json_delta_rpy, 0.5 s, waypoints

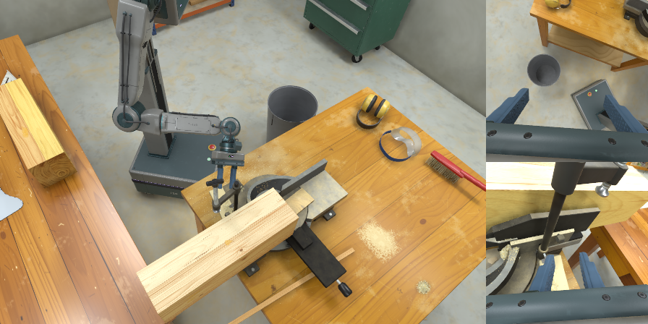R 398 -573 896, 7 -81 -59, -86 -35 38, 36. L 443 388 1322, 28 -29 -91, -52 -84 11, 110. Camera 526 -1190 1962, -6 56 -82, 99 17 4

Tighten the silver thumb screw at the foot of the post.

{"right": {"position": {"x": 25.3, "y": -6.1, "z": -68.3}, "rotation": {"roll": -3.6, "pitch": 23.3, "yaw": 14.0}}, "left": {"position": {"x": 0.2, "y": 0.0, "z": -0.1}}}
